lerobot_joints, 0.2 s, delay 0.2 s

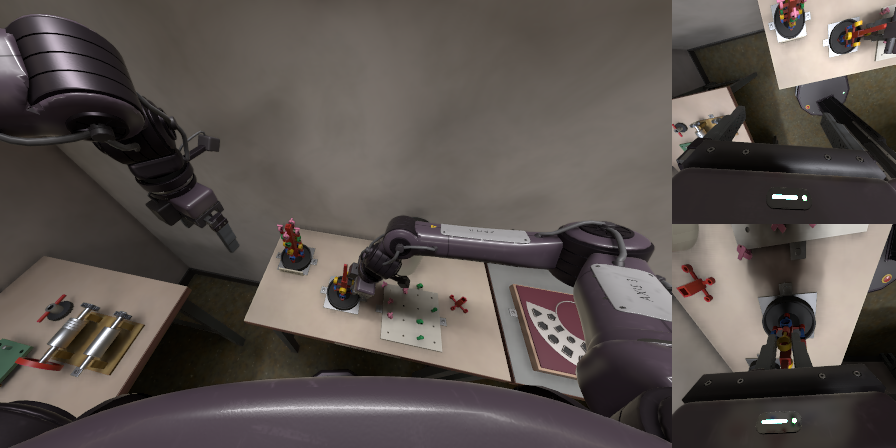R joints 68 39 -97 109 -57 -26 74, 413 -64 112, 16 22 -96, -96 25 -11, 21. L joints 152 49 -136 124 -75 33 124, 394 241 404, 0 0 -100, -50 -87 0, 110. Torso joints 851. Base. Camera 131 0 756, 62 -1 -78, -2 -100 0
{"right_j1.pos": 67.8, "right_j2.pos": 39.4, "right_j3.pos": -97.3, "right_j4.pos": 108.6, "right_j5.pos": -57.2, "right_j6.pos": -25.9, "right_j7.pos": 73.6, "right_grip.pos": 19, "left_j1.pos": 152.2, "left_j2.pos": 49.2, "left_j3.pos": -135.8, "left_j4.pos": 124.4, "left_j5.pos": -75.1, "left_j6.pos": 33.3, "left_j7.pos": 123.8, "left_grip.pos": 100, "t1.pos": 851.2, "forward.pos": 0.0, "left.pos": 0.0, "turn_left.pos": 0.0}

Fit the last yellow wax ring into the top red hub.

{"right_j1.pos": 67.2, "right_j2.pos": 39.1, "right_j3.pos": -97.7, "right_j4.pos": 107.9, "right_j5.pos": -56.3, "right_j6.pos": -26.3, "right_j7.pos": 72.8, "right_grip.pos": 19, "left_j1.pos": 152.2, "left_j2.pos": 49.2, "left_j3.pos": -135.8, "left_j4.pos": 124.4, "left_j5.pos": -75.1, "left_j6.pos": 33.3, "left_j7.pos": 123.8, "left_grip.pos": 100, "t1.pos": 851.2, "forward.pos": 0.1, "left.pos": 0.0, "turn_left.pos": 0.0}
